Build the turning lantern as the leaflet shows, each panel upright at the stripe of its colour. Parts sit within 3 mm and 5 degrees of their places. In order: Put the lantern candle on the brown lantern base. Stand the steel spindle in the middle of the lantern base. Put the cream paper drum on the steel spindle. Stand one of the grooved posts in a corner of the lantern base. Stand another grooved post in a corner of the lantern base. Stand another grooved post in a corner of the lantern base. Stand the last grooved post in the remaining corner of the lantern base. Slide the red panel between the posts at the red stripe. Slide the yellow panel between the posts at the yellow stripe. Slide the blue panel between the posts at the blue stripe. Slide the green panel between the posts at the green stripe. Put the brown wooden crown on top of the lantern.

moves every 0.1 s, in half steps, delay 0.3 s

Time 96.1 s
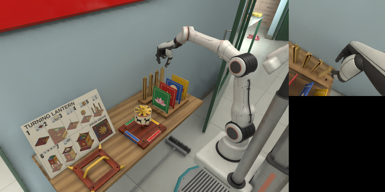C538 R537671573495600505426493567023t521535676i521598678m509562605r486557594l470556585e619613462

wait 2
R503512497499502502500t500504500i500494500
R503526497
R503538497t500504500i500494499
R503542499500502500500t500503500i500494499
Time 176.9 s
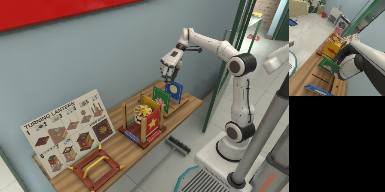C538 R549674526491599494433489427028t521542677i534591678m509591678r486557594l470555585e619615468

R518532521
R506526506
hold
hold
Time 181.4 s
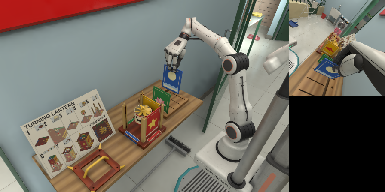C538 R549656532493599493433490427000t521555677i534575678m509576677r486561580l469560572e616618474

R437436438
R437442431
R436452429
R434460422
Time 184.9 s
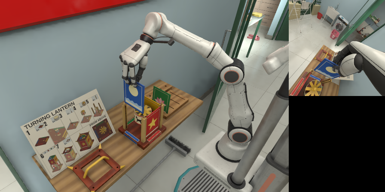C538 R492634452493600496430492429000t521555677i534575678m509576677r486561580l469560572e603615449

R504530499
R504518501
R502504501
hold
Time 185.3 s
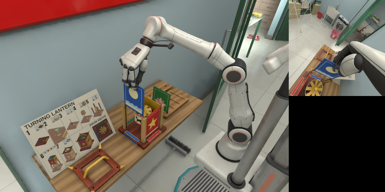C538 R492640452493600496430492429000t521555677i534575678m509576677r486561580l469560572e606613448

hold
R504516501t503515495m500496499
R504534501
R504552501500502500500
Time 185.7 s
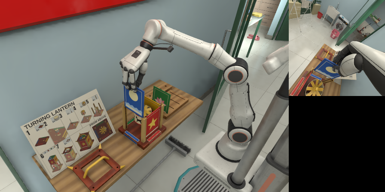C538 R491641452493600496430492429000t521555677i534575678m509576677r486561580l469560572e606613448

R504564499
R504576499500500500500
R504580501
R502582501
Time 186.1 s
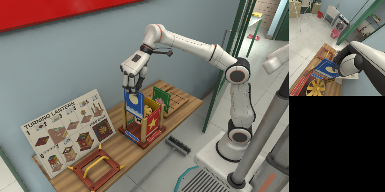C538 R491652452494600496430492429000t522555676i534575678m509577678r486561580l469560572e609612446

R502578501
R504572501
R504562501m499495497
R504550499
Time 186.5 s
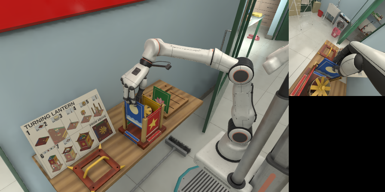C538 R491670452494600496430493429000t522555676i534575678m509577678r486561580l469560572e611612446

R504542499
R502528501
R502520501
hold
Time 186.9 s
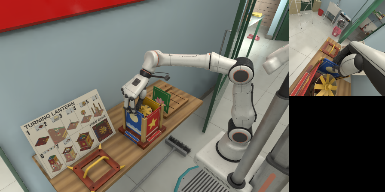C538 R491683452494600496430492429000t522555676i534575678m509577678r486561580l469560572e611612446

hold
hold
R504498501t502511496i498493497m500496498
Rt501504499i499498499m500499499
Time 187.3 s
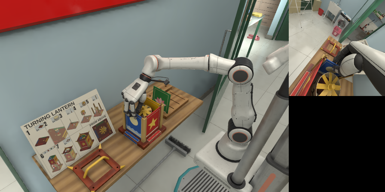C538 R491686453494600496430492429000t522555676i534575678m509577678r486561580l469560572e611612446

Rt500499500i500501500m500501500
Rt500499500i500501500m500501500
Rt500498500i500502500m500502500
Rt500498500i500502500m500502500
Rt500494500i500507500m500506500r500499502l500499502
Rt500490500i500513500m500511500r500500505l500500504
Rt500491500i500512500m500510500r500499506l500498505
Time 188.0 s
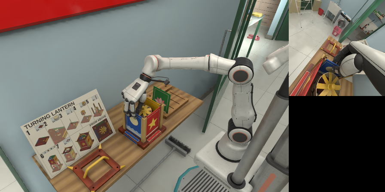C538 R491686453494600496430492429004t521553677i534577678m509579678r486561580l469560572e611612446

Rr500495506l501497508
Rr500496506
Rr500499506l501500504
R502496501t500499500r500501505l501500502
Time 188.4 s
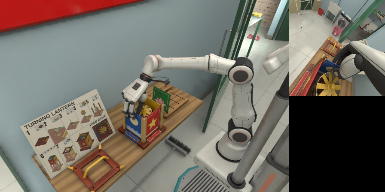C538 R491686453494600496430492429025t521543677i534590678m509590678r486560585l468558577e611612446

R502480501r500500503l501500502
R504460501r500500502
R511450510l501499501
R521450524
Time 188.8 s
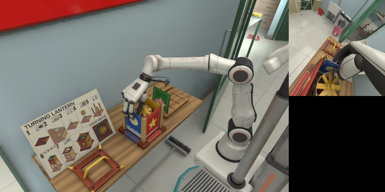C538 R491684453494600496430492429027t521542677i534591678m509591678r486557593l470556583e611612446

R537458547
R553470567
R560484578498498499500
R563492581
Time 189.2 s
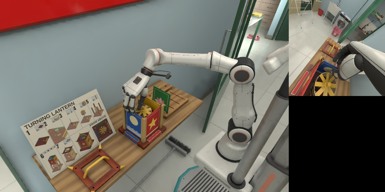C538 R495674458493600496430492429028t521542677i534591678m509591678r486557594l470555584e614611446

R562500583498498499500
R561504581498498499500
R560506582499498497500
R559508584499498497500
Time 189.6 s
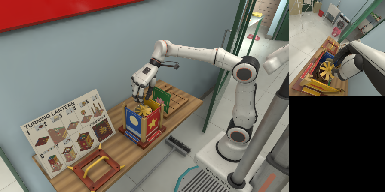C538 R507672473492600495431491429028t521542677i534591678m509591678r486557594l470555584e618611448

R559512584499496497500
R558512584
R554514581499498497500
R553516578
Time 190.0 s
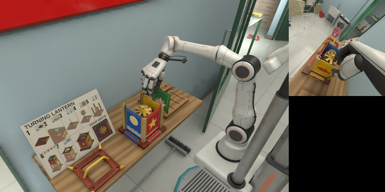C538 R519673491491599493432489428028t521542677i534591678m509591678r486557594l470555584e618611453

R545520566
R533524550501500498500
R520528528
R509526510
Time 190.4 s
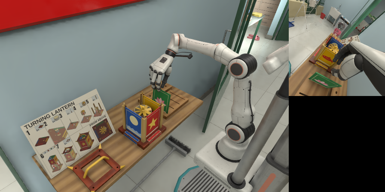C538 R531676509491599492433488427028t521542677i534591678m509591678r486557594l470555584e617613460

R502516501
hold
hold
hold
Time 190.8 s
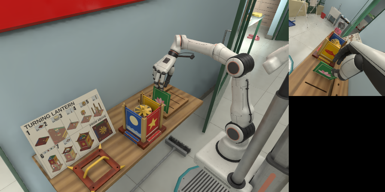C538 R534682514492599492433488427028t521542677i534591678m509591678r486557594l470555584e616614462

hold
hold
R503500497
hold
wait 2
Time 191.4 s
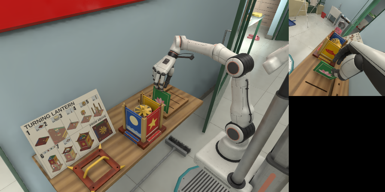C538 R534682514492599492433489427028t521542677i534591678m509591678r486557594l470555584e616614462

R501508498t500505500i500494499m500496500
R501518496
R503528497t500505500i500494500m500496500
R503530499499498502500t500504500i499496500m500495500
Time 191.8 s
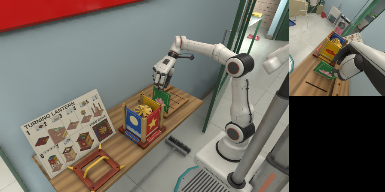C538 R534683514492599492433489427026t521543677i534590678m509590678r486557594l470555584e616614462

R503526499t500504500i499496500
R503516499t500504500i500495500m500495500
R503506499t500504500i500496500m500495500
Rt500504500i500495500m500495500
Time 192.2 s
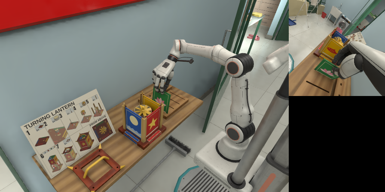C538 R534690513492599492433488426012t521550677i533582678m509583678r486557594l470555584e616614463

Rt500504500i500495500m500495500
Rt500504500i500495500m500495500
Rt500501500i500499500m500499500
Rt500506498i499498499m500499499r500500499l500500499
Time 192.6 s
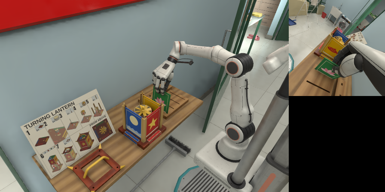C538 R534690513492599492433488426002t521553677i534577678m509577678r486557594l470555584e616614463

Rt501512496i499496498m499497498r500500496l500500497
Rt501515495i498493497m499494497l501500496
R503494499r500500496l501501496
R503486499i498492497m500493497r500500496l501501496
R502476501t502514495r500500496
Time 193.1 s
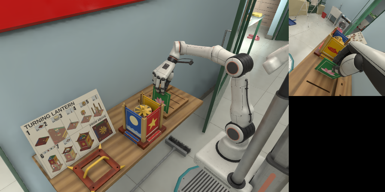C538 R534690513492599492433488426000t521555676i534576678m509577678r486557591l470555582e616614463

R502470501r500501496l500501497
R504466501r500501496l500501497
R504466501
R503474499r499501496l500501497
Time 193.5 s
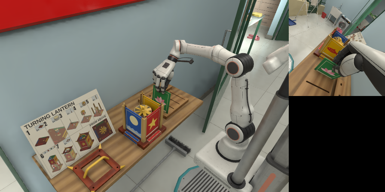C538 R534686513491599492433488426000t521556676i533576678m509576678r486557586l470557577e616614462

R503484499
R503492499
Rr500502498l500501498
hold
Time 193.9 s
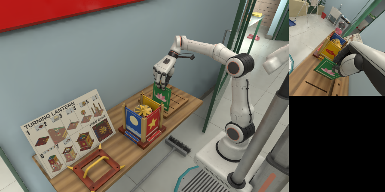C538 R534681514491599492433488426000t521556676i533576678m509576678r486558582l469558574e616614462

hold
R501476498500508500500r499502499
R499450497500514500500
R499428497502522501500
R497420497500530500500
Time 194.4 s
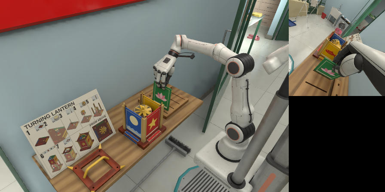C538 R534679514492599492432488428000t521556676i533576678m509576678r486560579l469559572e617613461

R494420492500534500500
R489424490500536500500
R486428487502536501500
R482432485502536501500
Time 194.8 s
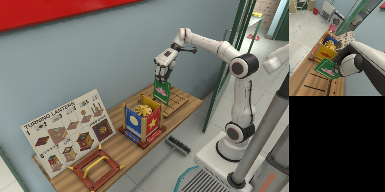C538 R533662513491599494418489444000t521556676i533576678m509576678r485561579l469559572e621611455

R479436482502536501500
R473438480502538501500
R468442476502536501500
R463446472501536503500
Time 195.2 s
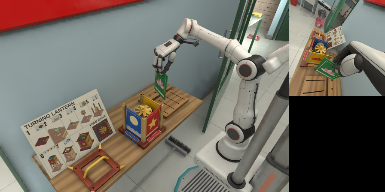C538 R529649510490599496407489465000t521556676i533576678m509576678r485561579l469559572e625609448

R458452468501536503500
R456458463502536501500
R452464462502536501500
R449468459502536501500
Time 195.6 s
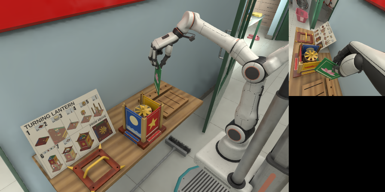C538 R522637505490599498401490493000t521556676i533576678m509576678r485561579l469559572e628609442

R447476458502536501500
R446482456502534501500
R446488456502534501500
R444490453502536501500
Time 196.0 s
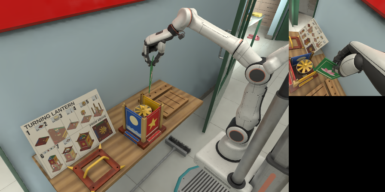C538 R509629496491600501403491524000t521556676i533576678m509576678r485561579l469559572e628609441

R444494455502536501500
R446498456502534501500
R452506462500530500500
R462512470500526500500
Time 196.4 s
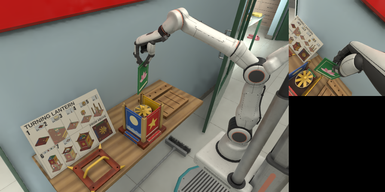C538 R498627487492600504412491546000t521556676i533576678m509576678r485561579l469559572e622609441

R478520484500518500500
R492522493500508500500
R501514498500502500500
hold
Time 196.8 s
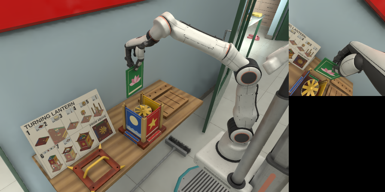C538 R488629479493600506424491565000t521556676i533576678m509576678r485561579l469559572e613611441

hold
hold
hold
hold
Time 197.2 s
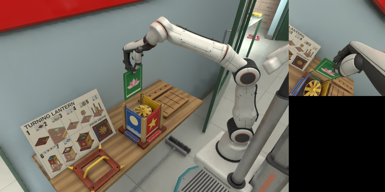C538 R487632479494600506426491566000t521556676i533576678m509576678r485561579l469559572e614611441

R504498501
R505498504
hold
R504498501
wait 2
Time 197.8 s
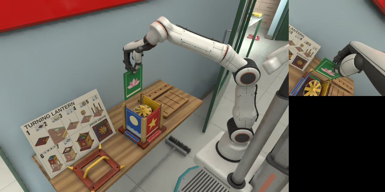C538 R488632479494600506426491566000t521556676i533576678m509576678r485561579l469559572e614611441

R504502499
R503504499
R503506499
R503508499
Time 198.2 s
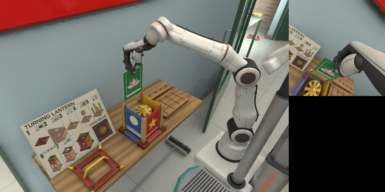C538 R488632479494600506426491566000t521556676i533576678m509576678r485561579l469559572e614611441

R504514501
R504522501
R504530501
R504530501
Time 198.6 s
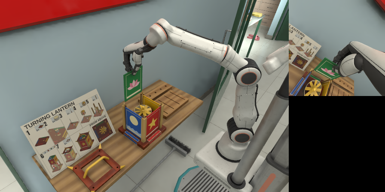C538 R487635479494600506426491566000t521556676i533576678m509576678r485561579l469559572e615611440

R504518501
hold
hold
R503514499500502500500
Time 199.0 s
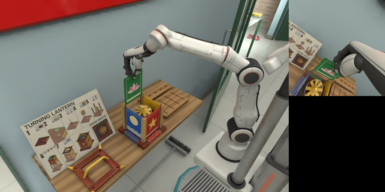C538 R488641479494600506426491566000t521556676i533576678m509576678r485561579l469559572e617610440

R502532501
R502552501
R504564501
R504576501
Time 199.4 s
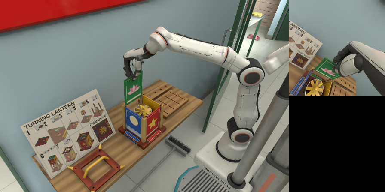C538 R487646479494600506426491567000t521556676i533576678m509576678r485561579l469559572e618610440

R504580501
R504584501
R503578499
R503570499
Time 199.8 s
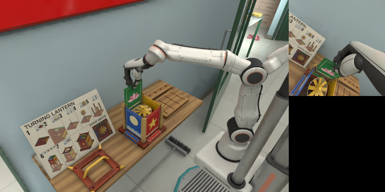C538 R487661479494600506426492567000t521556676i533576678m509576678r485561579l469559572e620609440

R504562501
R504552501
R504542501
R502528501
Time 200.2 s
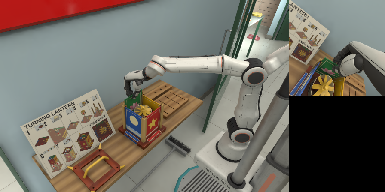C538 R487679479494600506426492567000t521556676i533576678m509576678r485561579l469559572e621609439

R502520501
hold
R504502499
hold
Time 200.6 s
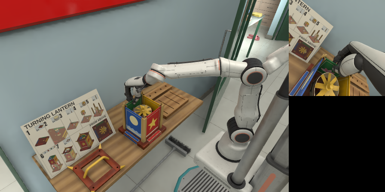C538 R487685479494600506426492567000t521556676i533576678m509576678r485561579l469559572e620610440

hold
Rt501510497i499494498m499495497
Rt500503499i500498499m500498499
Rt500499500i500501500m500501500
Rt500499500i500502500m500501500
Rt500499500i500502500m500502500
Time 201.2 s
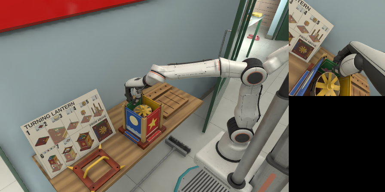C538 R487685479494600506426491567002t521554676i534577678m509577678r485561579l469559572e620610440

Rt500498500i500502500m500503500
Rt500494500i500507500m500507500r500499502l500499502
Rt500489500i500512500m500512500l501496504
Rt500485500i500516500m500515500r500497509l500499506
Rt500488500i500513500m500512500r500498506l502497506
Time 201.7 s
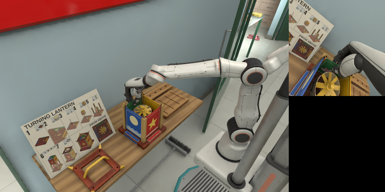C538 R487685479494600506426491567007t521551676i534580678m509581678r485561579l468559572e620610440

Rr501496506l501499507
Rr501498505l501499506
hold
Rl501500502
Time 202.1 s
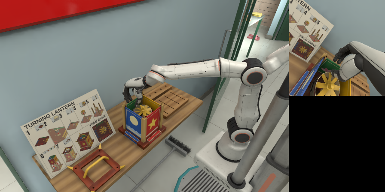C538 R487685479494600506426491567038t521537676i534597678m509596678r486557587l469555580e620610440

R502494501r499501502l501500501
R502476501r499501502
R500456500
R491440488
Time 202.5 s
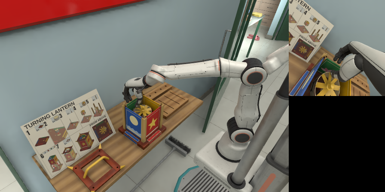C538 R487685479494600506426491567040t521536676i534597678m509597678r486556592l470555584e620610440

R478434473r500500501
R460444450
R449462433498500499500
R443484421
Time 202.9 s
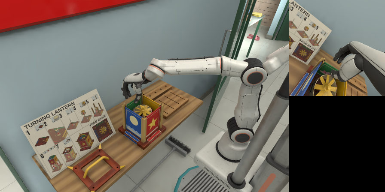C538 R484673476494600506426491567040t521536676i534597678m509597678r486557593l470555584e619610439

R444502419499500497500
R449522416497500497500
R453534418
R458540422
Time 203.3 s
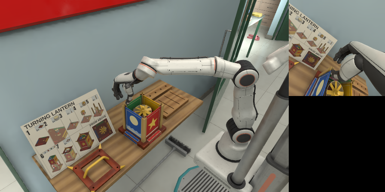C538 R471670458496600505427493568040t521536676i534597678m509597678r486557594l470555584e607613437

R461546423496500501500
R463552424
R465554424496500499500
R466556422
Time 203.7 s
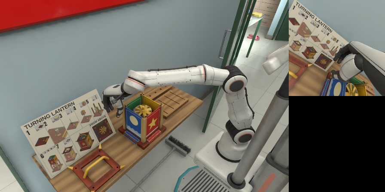C538 R462678442497600504427495568040t521536676i534597678m509597678r486557594l470555584e595617433

R468556423
R470556424498498499500
R470554422496498499500
R468550421
